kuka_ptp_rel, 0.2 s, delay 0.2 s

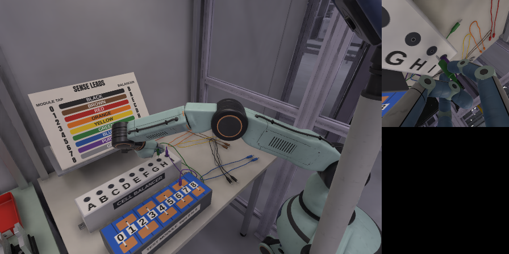R joints -40 58 48 -43 88 119, 558 281 154, 21 -63 -75, 28 -70 66, 20, tips 0 28 102, 11 6 144, -13 6 146. Torso joints 279. Base. Camera -48 664 742, 60 -59 -54, -68 -73 3

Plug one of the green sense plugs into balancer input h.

PTP_REL {A1 0.01, A2 0.18, A3 -0.20, A4 -0.01, A5 0.02, A6 -0.02}
GRIP(5.2)
